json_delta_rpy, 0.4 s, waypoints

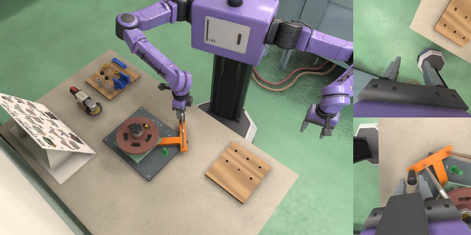R 465 -60 931, 0 0 -100, 99 15 0, 36. L 401 451 1021, 0 0 -100, 1 -100 0, 59. Base. Camera 1121 276 1965, -50 -28 -82, -43 90 -4

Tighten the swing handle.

{"right": {"position": {"x": -0.5, "y": 0.4, "z": 0.4}, "rotation": {"roll": 0.0, "pitch": 0.0, "yaw": 58.4}}, "left": {"position": {"x": 0.0, "y": -0.1, "z": 0.1}, "rotation": {"roll": 0.1, "pitch": 0.1, "yaw": 0.4}}, "base": {"forward": -0.1, "left": 0.0, "turn_left": 0.0}}
